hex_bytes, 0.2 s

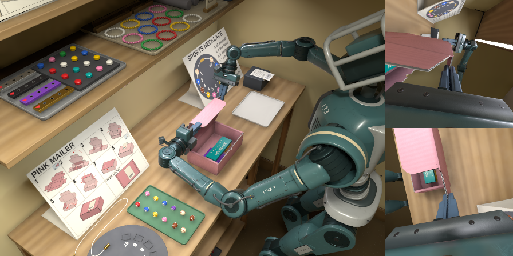R 136 916 1241, -22 91 -35, -84 1 55, 2. L 27 881 1005, 55 0 84, 2 -100 -1, 2. Base. Camera 1098, 0 66 75, 100 0 0

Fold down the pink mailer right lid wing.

800800800800800800FF681F75B7FB7F7809C83FFF800800800
